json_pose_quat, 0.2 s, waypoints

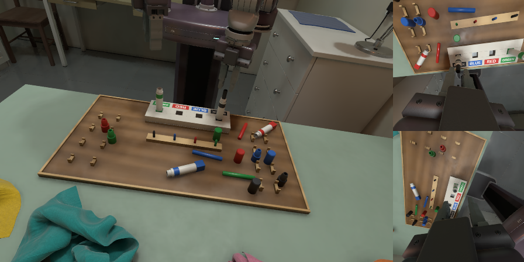R 371 -106 251, 0 0 -100, -86 -51 0, 45. L 369 110 160, 0 0 -100, -27 -96 0, 21. Base. Camera 941 51 465, -75 -1 -66, -12 99 12
{"right": {"position": [0.371, -0.106, 0.251], "rotation": [0.002, -0.868, 0.496, 0.001], "gripper": 0.045}, "left": {"position": [0.369, 0.110, 0.160], "rotation": [0.000, 0.991, -0.135, 0.002], "gripper": 0.021}, "base": [0.000, 0.000, 0.000]}

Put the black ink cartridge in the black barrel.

{"right": {"position": [0.371, -0.106, 0.250]}, "left": {"position": [0.370, 0.110, 0.163], "rotation": [0.000, 0.991, -0.135, 0.001]}}
